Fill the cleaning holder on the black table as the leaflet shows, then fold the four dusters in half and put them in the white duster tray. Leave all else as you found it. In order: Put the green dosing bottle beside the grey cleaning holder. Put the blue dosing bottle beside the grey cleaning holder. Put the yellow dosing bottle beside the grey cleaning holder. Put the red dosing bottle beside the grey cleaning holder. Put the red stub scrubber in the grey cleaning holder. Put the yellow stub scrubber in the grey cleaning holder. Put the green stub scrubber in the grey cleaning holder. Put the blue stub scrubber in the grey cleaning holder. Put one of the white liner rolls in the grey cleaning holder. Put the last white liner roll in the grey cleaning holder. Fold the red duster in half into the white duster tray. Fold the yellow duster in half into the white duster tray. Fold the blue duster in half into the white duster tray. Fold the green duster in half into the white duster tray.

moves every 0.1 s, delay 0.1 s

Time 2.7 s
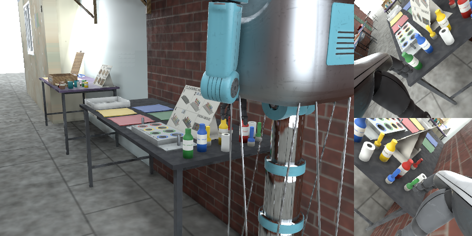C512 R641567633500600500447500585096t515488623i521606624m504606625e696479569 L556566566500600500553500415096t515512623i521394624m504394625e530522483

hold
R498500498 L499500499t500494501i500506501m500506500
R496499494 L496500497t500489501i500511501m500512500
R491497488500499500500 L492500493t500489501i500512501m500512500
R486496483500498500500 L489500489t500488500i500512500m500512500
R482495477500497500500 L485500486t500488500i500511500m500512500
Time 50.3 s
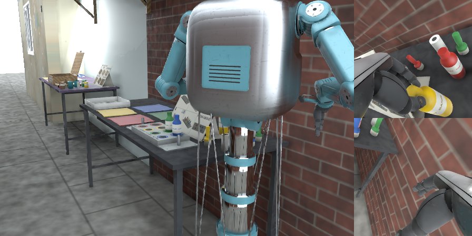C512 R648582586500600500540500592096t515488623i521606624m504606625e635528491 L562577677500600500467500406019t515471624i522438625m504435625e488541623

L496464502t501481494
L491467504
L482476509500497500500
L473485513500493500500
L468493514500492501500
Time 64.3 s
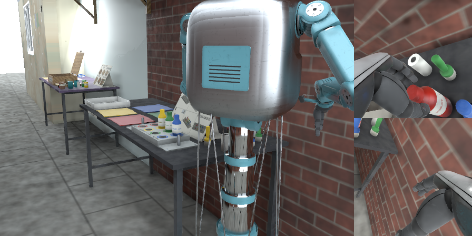C512 R648582586500600500540500592096t515488623i521606624m504606625e635528491 L592593687500600500461500408044t515483625i521423626m504424626e517545632

Lt500495500i500505500m500506500
Li500505500m500506500
Lt500495500i500505500m500506500
Lt500495500i500505500m500506500
Lt499495500i500506500m500506500
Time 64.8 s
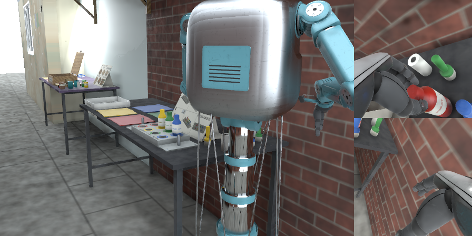C512 R648582586500600500540500592096t515488623i521606624m504606625e635528491 L592593687500600500461500408030t516476625i521430626m504433626e517545632

Lt499495500i500506500m500506500
Lt500497500i500506500m500501500
Lt500499500i500506500m500500499
Li500504500
Lt500490497i500504498m501506498
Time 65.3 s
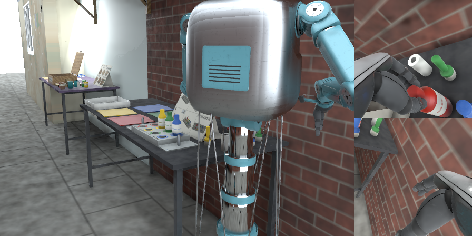C512 R648582586500600500540500592096t515488623i521606624m504606625e635528491 L592593687500600500461500408023t515474625i521437626m504435626e517544632

Lt501483495i500507497m501508498
Lt501483495i500508497
hold
Lt501485496m500508497
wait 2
L499495500
L499489500
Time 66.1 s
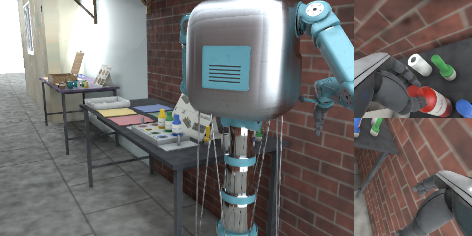C512 R648582586500600500540500592096t515488623i521606624m504606625e635528491 L592593687500600500461500408019t515472624i521439625m504436626e517545632

L499481500t501484495i499508497
L499474500t501485496
L499466500t501483495i499509497m500508497
L499461500t501481495i499510497m500509497
L497460500t501479493i499511496m501510496
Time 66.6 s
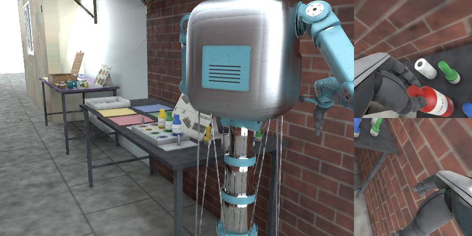C512 R648582586500600500540500592096t515488623i521606624m504606625e635528491 L592582687500600500461500408019t516472624i521439625m504436626e516544633

L493461500
L483468497500498501500
L473475495500497501500t501480494
L466484494499496500500e475499498
L463491493499496500500e470499495
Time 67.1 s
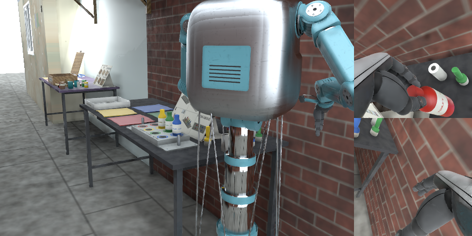C512 R648582586500600500540500592096t515488623i521606624m504606625e635528491 L584564686500600500463500407019t516471624i521439625m504436626e513543636

L462496492500496501500e468499491
L461496492500495501500
L461496494500495500500
L461496497500495500500
L461497501500495501500
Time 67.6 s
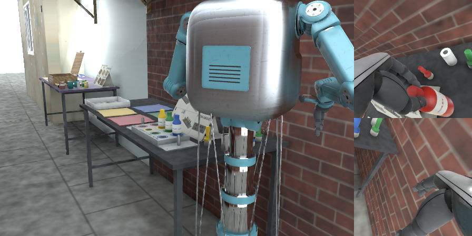C512 R648582586500600500540500592096t515488623i521606624m504606625e635528491 L564560682500600500471500404019t516471624i521439625m504436626e495542630

L461498506500494501500
L462499511500494500500
L463499515500493500500
L464499517500493501500
L465499518500493501500
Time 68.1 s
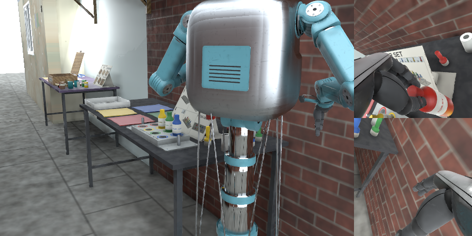C512 R648582586500600500540500592096t515488623i521606624m504606625e635528491 L543559686500600500482500402019t516471624i521439625m504436626e480537625

L466500521500493501500
L468500523500494500500
L470499526500494500500e489490505
L472499529500494500500
L475499531500495501500
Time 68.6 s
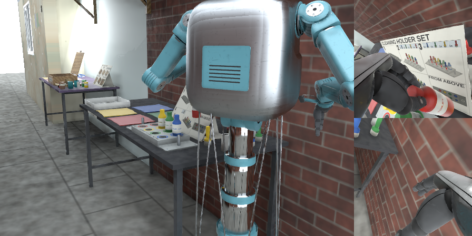C512 R648582586500600500540500592096t515488623i521606624m504606625e635528491 L525560698500600499494499400019t516471624i521439625m504436626e473532624

L478499532501496501500
L479499533501496500500
L478499533500495500500
L478499533500495500500
L479499534501496500500
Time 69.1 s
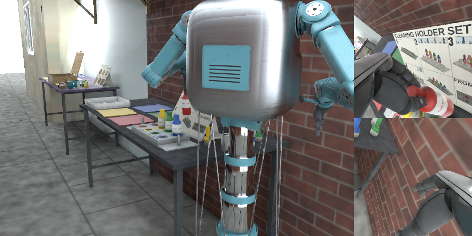C512 R648582586500600500540500592096t515488623i521606624m504606625e635528491 L512560715500600499503499400019t516471624i521439625m504436626e473528633

L479499534501496500500
L478499533501496501500
L479499533501496501500
L478499533501495500500
L476499531500495500500
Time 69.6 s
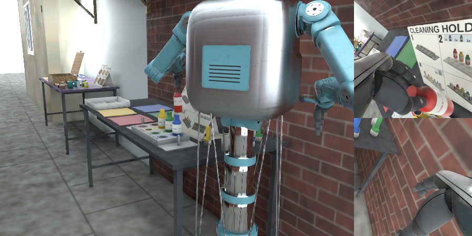C512 R648582586500600500540500592096t515488623i521606624m504606625e635528491 L500560734500600499510500401019t516471624i521439625m504436626e475524643

L474500529500495500500
L471500525501495500500
L467499520501496501500
L464499514501496501500
L462500509501496500500
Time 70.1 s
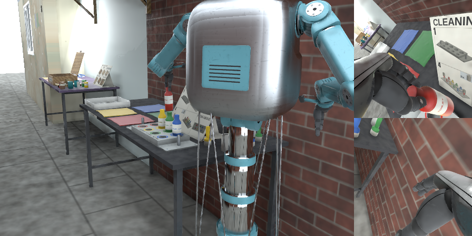C512 R648582586500600500540500592096t515488623i521606624m504606625e635528491 L485560749500600499519499402019t516471624i521439625m504436626e478518653

L466500505500496500500
L472499504500497501500
L480499503501498501500
L487500502
L493500500500499500500
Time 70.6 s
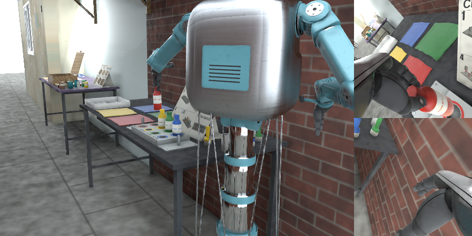C512 R648582586500600500540500592096t515488623i521606624m504606625e635528491 L468560752500600500525500403019t516471624i521439625m504436626e476513656

L498499500
hold
hold
hold
R500505500e497506500 L500504500e500504501
